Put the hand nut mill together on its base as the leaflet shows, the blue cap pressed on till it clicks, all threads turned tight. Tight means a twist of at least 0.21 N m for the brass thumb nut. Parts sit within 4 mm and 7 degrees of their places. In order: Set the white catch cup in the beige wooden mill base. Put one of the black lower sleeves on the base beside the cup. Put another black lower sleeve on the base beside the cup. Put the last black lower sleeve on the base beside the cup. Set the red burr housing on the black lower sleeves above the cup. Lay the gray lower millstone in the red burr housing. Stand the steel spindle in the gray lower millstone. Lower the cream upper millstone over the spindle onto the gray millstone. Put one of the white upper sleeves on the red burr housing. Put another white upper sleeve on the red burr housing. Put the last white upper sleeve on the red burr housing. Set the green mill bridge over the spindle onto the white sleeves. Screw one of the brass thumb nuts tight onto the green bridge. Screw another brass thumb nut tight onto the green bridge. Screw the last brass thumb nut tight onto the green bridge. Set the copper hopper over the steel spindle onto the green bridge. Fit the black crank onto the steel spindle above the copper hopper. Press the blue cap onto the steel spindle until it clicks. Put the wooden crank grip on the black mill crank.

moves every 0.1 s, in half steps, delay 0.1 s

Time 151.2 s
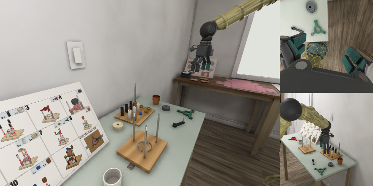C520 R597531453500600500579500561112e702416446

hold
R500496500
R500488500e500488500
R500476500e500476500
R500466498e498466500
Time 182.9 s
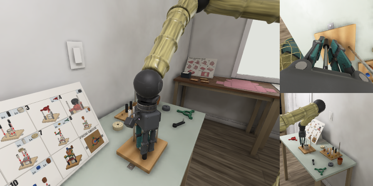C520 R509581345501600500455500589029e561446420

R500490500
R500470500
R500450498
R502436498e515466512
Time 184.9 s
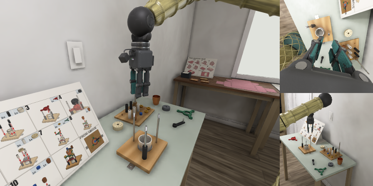C520 R502537370501600500452500588029e581426442

R477530585500498502500e516534539
R474540593e514536535
R472546599502496502500e511538531
R471552604e509544529
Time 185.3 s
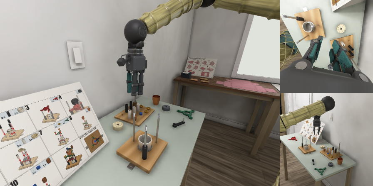C520 R496544388501600500451501587032e584433450

R471552606500498500500e509544527
R471554608500498500500e509546525
R471554608500496502500e506546521
R471554604e502546516
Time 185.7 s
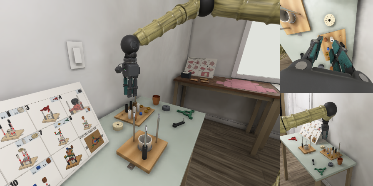C520 R490556412501600500449501586032e586443456

R474550593e501542512
R480548575e494538505
R485542548e492532499
R492534523502498502500e494524499
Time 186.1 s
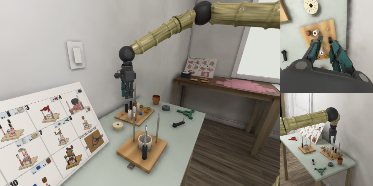C520 R484567432501600499448501585032e586453459

R497522506
R500510500
hold
hold
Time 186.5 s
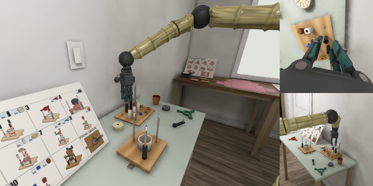C520 R483573436500600500447500585032e585456459

hold
hold
hold
R500496496
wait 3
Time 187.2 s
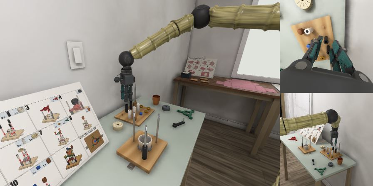C520 R483573436500600500447500585032e585456458

R502512498
R502526496
R500534496
R500536498
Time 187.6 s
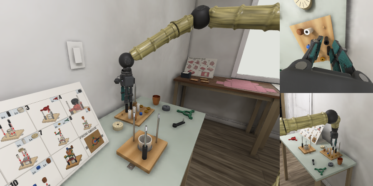C520 R483575435500600500447500585032e584457458

R502532500
R502524500
R502512500
hold
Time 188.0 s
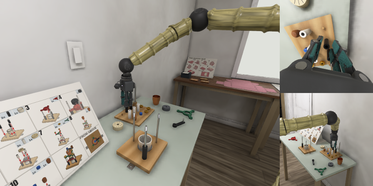C520 R483582435500600500447500585032e582461456

R500498498
R500498498500500500477
hold
hold
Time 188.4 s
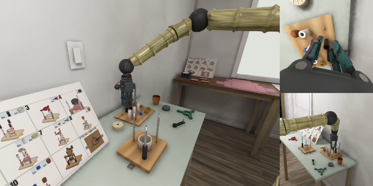C520 R483583435500600500447500585026e582461456

hold
hold
R500500498500500500494
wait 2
R502480498
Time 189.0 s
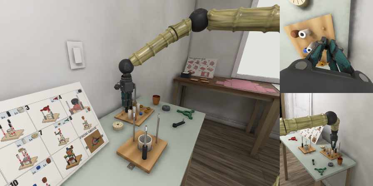C520 R483583435500600500447500585014e582461456

R502462498e511486511
R503448494
R507442487
R513442474
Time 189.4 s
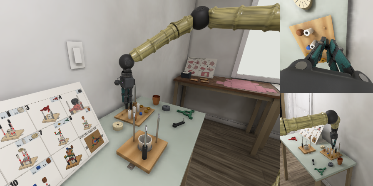C520 R483575434500600500447500585014e584458458

R520446464
R529448449500502500500e517464508
R535448436e515464506
R544450423500502498500e514460502
